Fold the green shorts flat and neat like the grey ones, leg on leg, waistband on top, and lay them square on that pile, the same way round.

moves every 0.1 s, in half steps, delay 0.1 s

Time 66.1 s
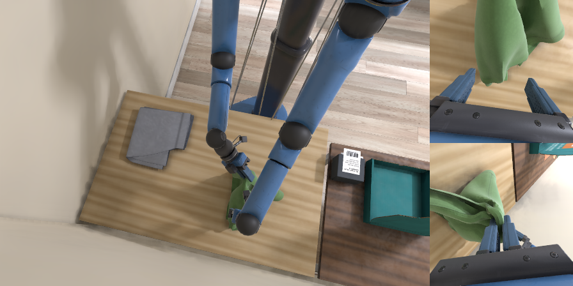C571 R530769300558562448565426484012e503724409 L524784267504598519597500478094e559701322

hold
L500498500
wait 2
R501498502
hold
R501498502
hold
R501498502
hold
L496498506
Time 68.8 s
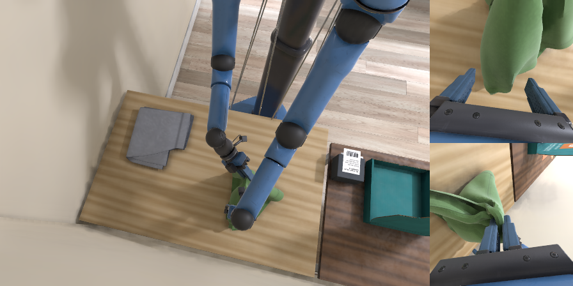C571 R530768300559562448565425485012e503730410 L521790271504598520597500478094e558710325

Re499536496 L500534500e500538500
R500498500e499534496 L501530502e500536500
Re500528496 L501528502e500530500
Re499522496 L500522500e499522498
R501500502 L500512500e499514498
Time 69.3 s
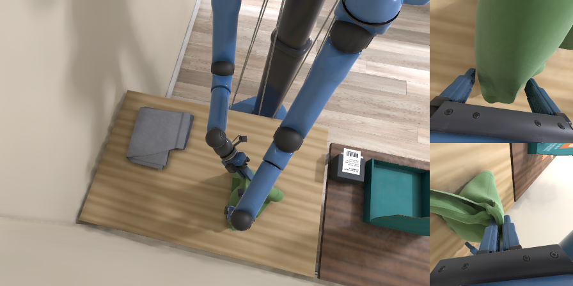C571 R530768300559562448565425485012e503740410 L521799271504598520597500478094e558719325

L500504500e500504500
R501500502
hold
hold
hold
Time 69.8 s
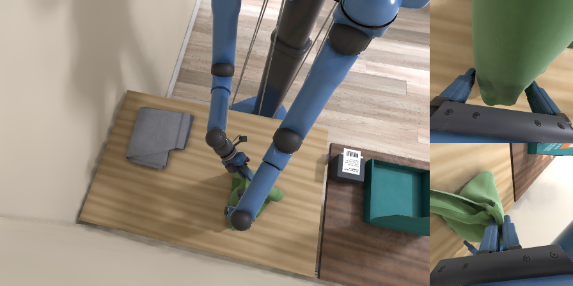C571 R530769300559562448565425485012e503741410 L521801271504598520597500478094e558721325

L501506502
L501510502500500500496
hold
hold
L500500500500500500496
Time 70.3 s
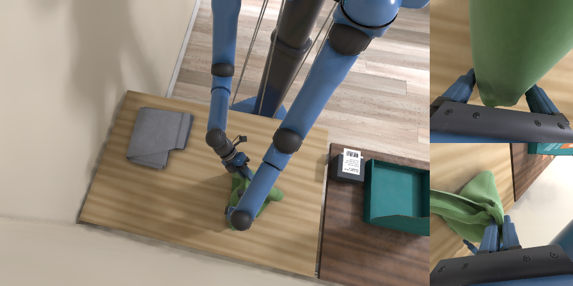C571 R530769300559562448565425485012e503741410 L521802271504598520597500477090e558720324

hold
hold
L501500502500500500496
hold
L500498500500500500496
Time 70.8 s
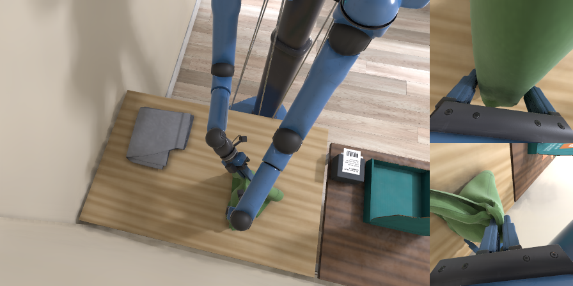C571 R530769300559562448565425485012e503741410 L521803271504598520597500477082e558720324

L500498500
hold
hold
L500500500500500500496
hold
L501498502500500500496
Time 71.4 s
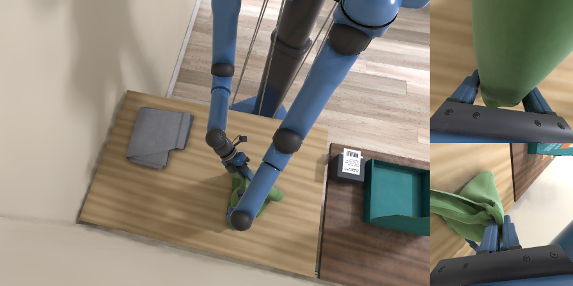C571 R530769300559562448565425485012e503741410 L521803271504598520597500477074e557720324

hold
hold
hold
L498500501500500500496
hold
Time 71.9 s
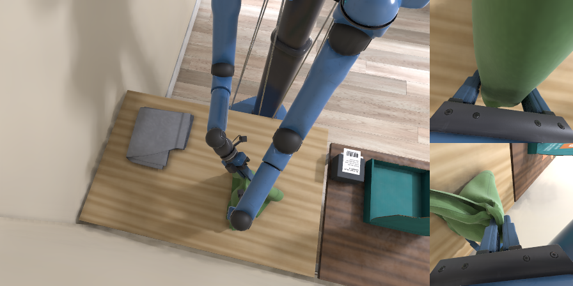C571 R530769300559562448565425485012e503741410 L521803271504598520597500477066e558720324

L500498500500500500496
hold
hold
hold
L501500502500500500496
hold
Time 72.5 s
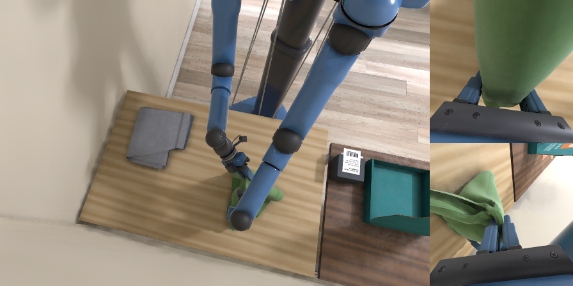C571 R530769300559562448565425485012e503741410 L521802271504598520597500478062e557720324

L500500500500500500496
hold
hold
hold
L501498502500500500496
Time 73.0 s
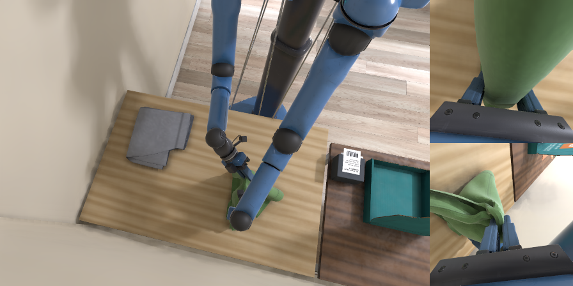C571 R530769300559562448565425485012e503741410 L521803271504598520597500478054e557720324

hold
L500500500500500500496
hold
hold
hold
L501498502500500500496
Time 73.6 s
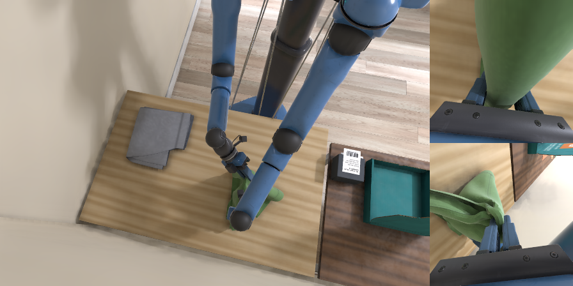C571 R530769300559562448565425485012e503741410 L521803271505598520597500477046e557720324

hold
L500500500500500500496
L500500500
hold
hold
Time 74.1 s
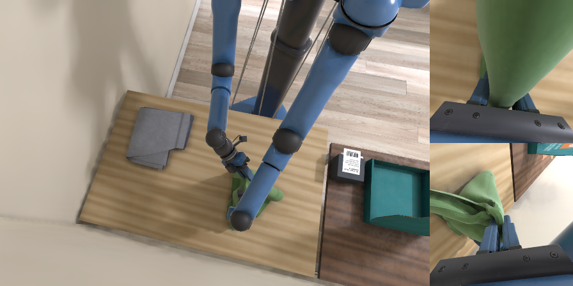C571 R530769300559562448565425485012e503741410 L521803271505598520597500477038e557720324

L501498502500500500496
hold
L500500500500500500496
hold
hold
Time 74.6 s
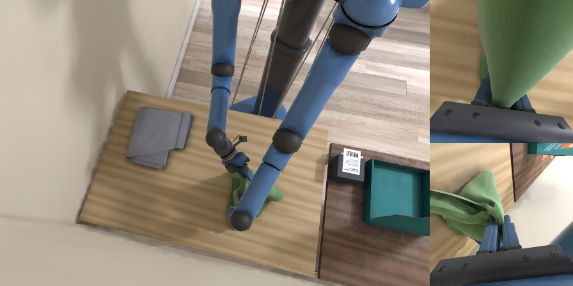C571 R530769300559562448565425485012e503741410 L521803271505598520597500477030e557720324

hold
L501498502500500500496
hold
L500498500498500501496
hold
hold
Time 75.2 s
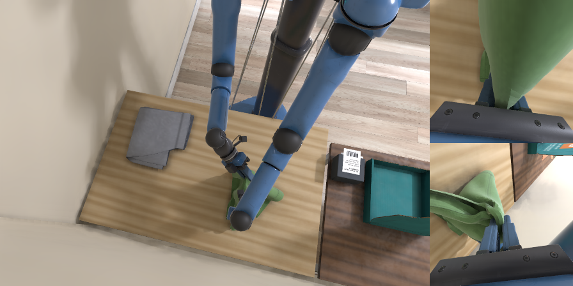C571 R530769300559562448565425485012e503741410 L521802271504598520597500477023e558720324

hold
L498500501500500500496
hold
L501498502500500500496
hold
